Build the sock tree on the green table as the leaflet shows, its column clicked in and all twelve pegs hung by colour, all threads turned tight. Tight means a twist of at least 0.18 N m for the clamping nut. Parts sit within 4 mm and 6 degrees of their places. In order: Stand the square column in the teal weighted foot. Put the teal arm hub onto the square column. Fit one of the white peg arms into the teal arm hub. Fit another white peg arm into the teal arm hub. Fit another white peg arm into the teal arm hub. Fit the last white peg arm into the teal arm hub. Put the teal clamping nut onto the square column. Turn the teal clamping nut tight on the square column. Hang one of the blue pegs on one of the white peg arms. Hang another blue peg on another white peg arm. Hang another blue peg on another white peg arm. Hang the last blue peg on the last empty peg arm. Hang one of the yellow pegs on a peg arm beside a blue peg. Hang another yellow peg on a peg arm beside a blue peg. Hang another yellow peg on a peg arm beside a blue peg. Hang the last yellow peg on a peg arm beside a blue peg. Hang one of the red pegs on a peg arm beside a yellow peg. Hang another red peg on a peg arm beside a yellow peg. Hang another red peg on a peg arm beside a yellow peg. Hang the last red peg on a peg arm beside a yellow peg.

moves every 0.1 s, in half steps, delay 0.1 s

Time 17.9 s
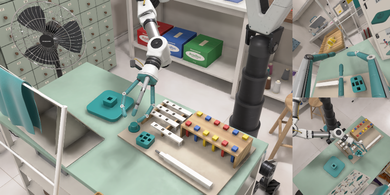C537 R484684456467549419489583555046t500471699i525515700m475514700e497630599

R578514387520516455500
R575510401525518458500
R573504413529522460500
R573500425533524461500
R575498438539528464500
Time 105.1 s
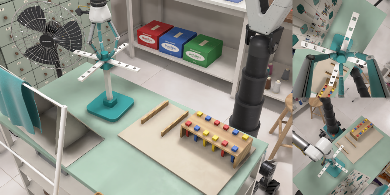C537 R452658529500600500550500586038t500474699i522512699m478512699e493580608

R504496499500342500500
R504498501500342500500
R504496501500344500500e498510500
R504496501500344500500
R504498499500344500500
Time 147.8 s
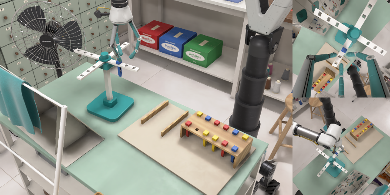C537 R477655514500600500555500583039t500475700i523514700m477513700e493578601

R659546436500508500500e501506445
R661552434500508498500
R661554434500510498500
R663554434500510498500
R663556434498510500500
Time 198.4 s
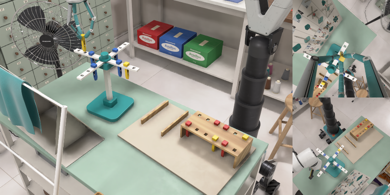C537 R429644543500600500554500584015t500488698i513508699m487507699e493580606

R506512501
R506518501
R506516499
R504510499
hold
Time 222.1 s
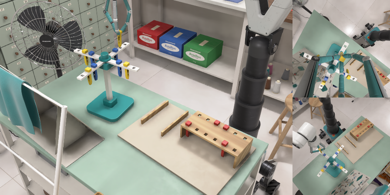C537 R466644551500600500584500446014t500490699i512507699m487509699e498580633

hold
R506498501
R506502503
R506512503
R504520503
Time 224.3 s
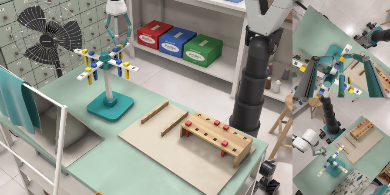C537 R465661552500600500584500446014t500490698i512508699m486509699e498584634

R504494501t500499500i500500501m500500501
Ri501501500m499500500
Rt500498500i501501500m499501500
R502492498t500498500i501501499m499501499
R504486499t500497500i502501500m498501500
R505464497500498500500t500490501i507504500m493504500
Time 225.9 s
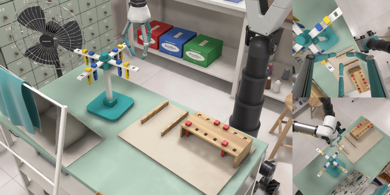C537 R492659521500600501600500493039t500474700i522513699m478513699e493580606

R619538370498430500500e504508367
R619538372498430500500e511516364
R619538372498432500500e520518359
R617546374498434500500e528526359
R612558377498436500500e536532360
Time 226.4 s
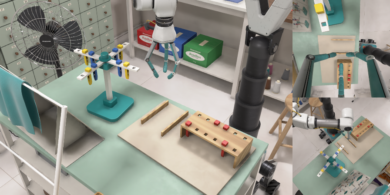C537 R514667496500600501592500539039t500474700i522513699m478513699e495581578

R601582391498440500500e538548372
R586606409498444500500e537564391
R564620436498456500500
R541622460498470500500
R521604481498484500500
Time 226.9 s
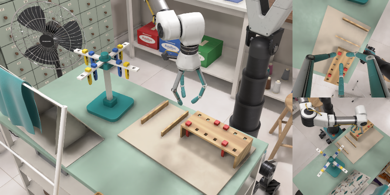C537 R531685477500600501572499570039t500474700i522513699m478513699e502592557

R511580494
R507548497
R504524499
hold
hold
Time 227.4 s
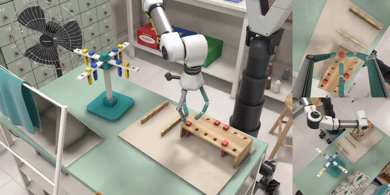C537 R533698475500600500568500573039t500474700i522513699m478513699e503598555

hold
hold
Re497514506
Re497528508
Re496550513
Re498564514
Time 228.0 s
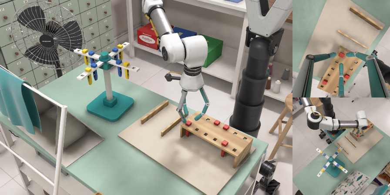C537 R533698475500600500568500573039t500474700i522513699m478513699e503601556

R502502500t500503500i498499500m502499500e500572514
R502522500t500506500i496497500m504498500e502564511
R502542500502498502500m504498500e505552505
R502548500t500506500i496497500m504498500
R504536499t500506500i496498500m504498500
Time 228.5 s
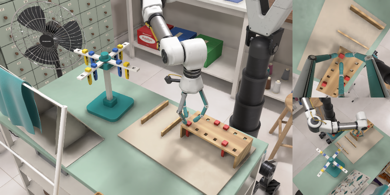C537 R533703475500600501568499573028t500480700i518510699m482511699e503613557

R502520498500500502500t500506500i496498500m504498500
Rt500506500i496498500m504497500
Rt500505500i496498500m504497500
Rt500501500i499500500m504497500
Rt500503499i496498499m503498499
Rt500508497i490494496m509496496
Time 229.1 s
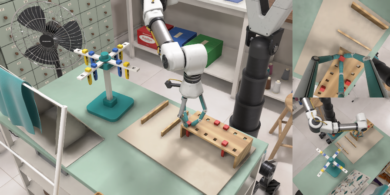C537 R533705475500600500568500573018t500487700i515509700m486508700e504614557

Rt500510496i488493495m511495495
R504496501
R504472501
R504440501t500507498
R504398501
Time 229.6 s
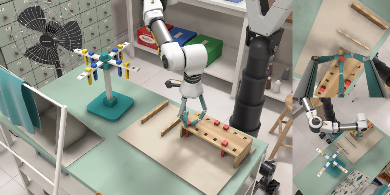C537 R532704475499600500568500573015t500489699i514508699m487507699e503613557

R502368500
R487354504500506500500
R464354510500514500500
R424374520502528500500
R381398531500542498500
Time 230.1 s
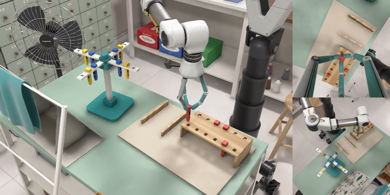C537 R530680476499600500571501571015t500489699i514508699m487507699e500600561

R352418538500556498500
R335428541500566500500
R333432543500570500500
R331432542502574500500
R331432542500576500500
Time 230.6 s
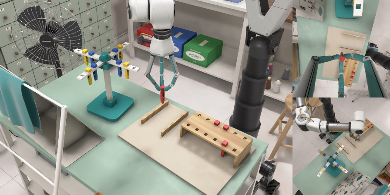C537 R500664483500600500592500539015t500489699i514508699m487507699e496594573

R331432540500578502500
R331432542500578502500
R333432543500578502500t500508497i487494495m511495496
R333432543502576502500t500509497i486493495m513494496
R335432541502570502500t500510497i485493495m514494495
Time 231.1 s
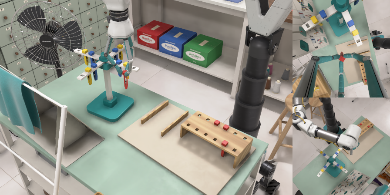C537 R467652491501600500599499488015t500489699i513508699m487507699e495588575

R362444536502558502500t500511497i484491494m516493495
R394456527500542502500m516492494
R421468521499530504500t500510497
R434472517499524504500i483491494
R441476514501520504500t500506498i488494496m511495496
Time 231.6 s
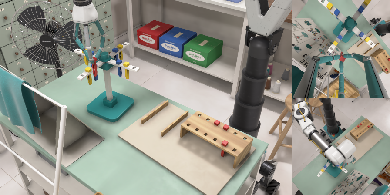C537 R443643497501600500590499456014t500490699i513508699m487508699e500583564

R453492514502518502500
R469510513500514502500t500507498i486493495m513494496e542510420
R484518511t500509497i484492494m514493495e523518461
R494516511499504504500t500507498i486493495m513494496e500520490
Rt500506498i488494496m511495496e496516497
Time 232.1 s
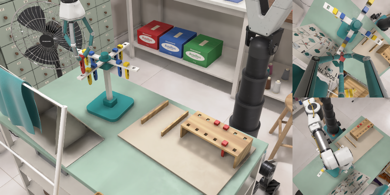C537 R434643499501600500585499447014t500490699i513508699m487508699e507583551

R505504505
hold
hold
hold
hold
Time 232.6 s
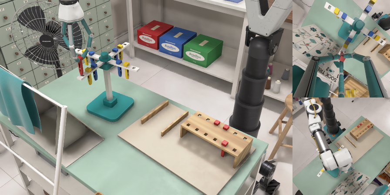C537 R433644499499600499585500447015t500489699i513508699m487508699e506584551

hold
R511500506
R511504506e494518501
R509512506e494524499
R507520505500500500500e497528493
R508516503e497520495
Re496514497
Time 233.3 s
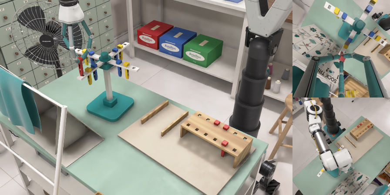C537 R432646499500600500585500447015t500489699i513508699m487508699e506587551

Ri486494495m512495496
Rt500508497i485493494m514494495
Rt500509497i483492494m515494495
Rt500510497m516493494
R510504502t500509497i482492494
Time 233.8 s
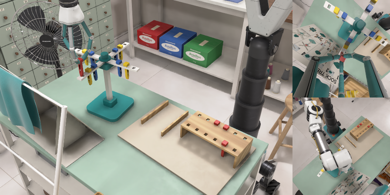C537 R432646499500600499585500447014t500490699i513508699m488508699e506587551

R510496500e496504510
R512488500i483492494m516493494e487498516
R509486506e489498516
R509486508t500507498i484493494m514494495e491508507
R509486508t500505498i486495495m511496496e496516499
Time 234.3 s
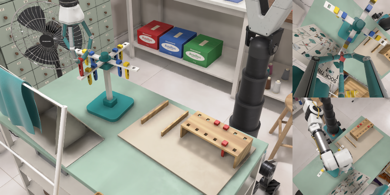C537 R433645499500600500585500447014t500490699i513508699m488508699e505586553

Re499518494
Rm512496496
Rt500505499i487494495
R511498506
hold
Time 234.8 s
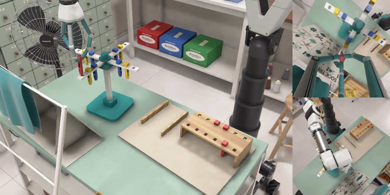C537 R432644499500600500585500447015t500489699i513508699m487508699e505588552

hold
hold
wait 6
R511502506e492492513
R509506506e491488517
R509514506500500500500e488490520
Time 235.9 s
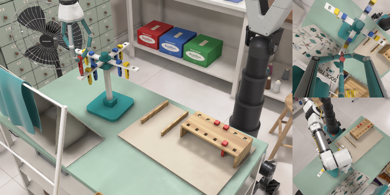C537 R432644499500600500585500447015t500489699i513508699m487508699e505588553

R509516506e491492515
R510516504e492500511
Re495506505
hold
hold
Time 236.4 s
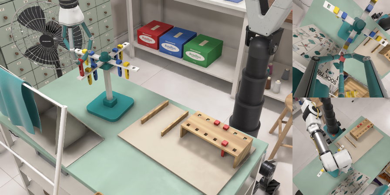C537 R432647500500600500585500447015t500489699i513508699m487508699e504586555

hold
hold
hold
hold
R509524506
R509550506
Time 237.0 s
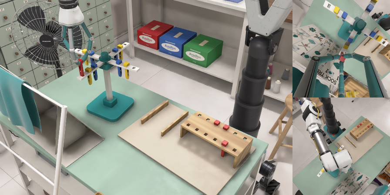C537 R432648499500600500585500447015t500489699i513508699m487508699e504586555

R509574506
R507580505e488540510
R508560503
R508536501
hold
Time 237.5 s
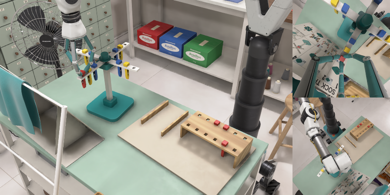C537 R432661500500600500585500447015t500489699i513508699m487508699e501588559

hold
hold
hold
hold
hold
R508496503t500502499i493497498m507498498
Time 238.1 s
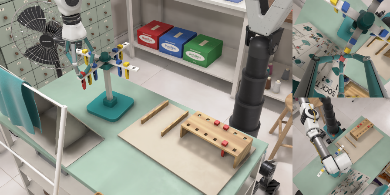C537 R432661500500600500585500447015t500489699i513508699m487508699e501589560

Rt500501500i500500501m500500501
R508494503t500499500i501500500m499501500
Rt500498500i501501500m499501500
R508492503t500497500i502501499m499501499
R508486501t500497500m498501500
R512464502t500490500i507504500m493504500
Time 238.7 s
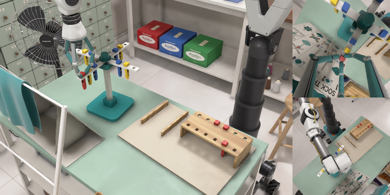C537 R432660500500600500585500447021t500486699i516509699m484510699e501588559

R520446499500498500500t500489500i508505500m492504500
R543450497500492500500t500491500i506503500m495503500e488462533
R566472493500486500500t500496500i502501500e480462556
R585490488500480500500e477472567
R602504483500474500500
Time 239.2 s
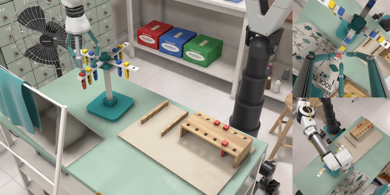C537 R440654499500600500588500452039t500474699i523514699m478513699e499581567

R630520477500466500500
R653536471500458500500
R669546470500450500500
R674552468500446500500
R674552468498444498500
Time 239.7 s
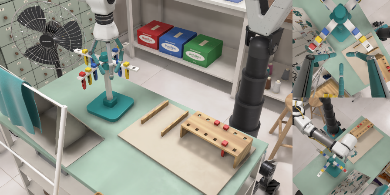C537 R467661493499600500597501477039t500474699i523513699m478513699e496577577

R676552469500442498500
R676552469500442498500
R676552469500440498500
R676554469500440498500e511508459
R676554469500440498500e515512448
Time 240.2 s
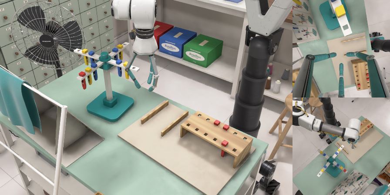C537 R499672487499600500599501516039t500474699i523513699m478513699e497579574

R676554469500440498500
R674554468500442498500
R674554468500444498500
R674554468498446500500
R675554471500450500500
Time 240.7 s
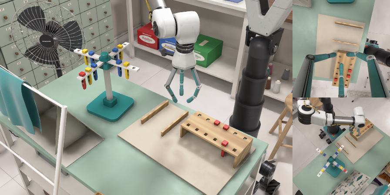C537 R532683481500600500585500552039t500474699i523513699m478513699e502582559

R667554471500454500500
R650558475500460498500
R619560480500468498500e545534428
R577558487
R539548494498490500500
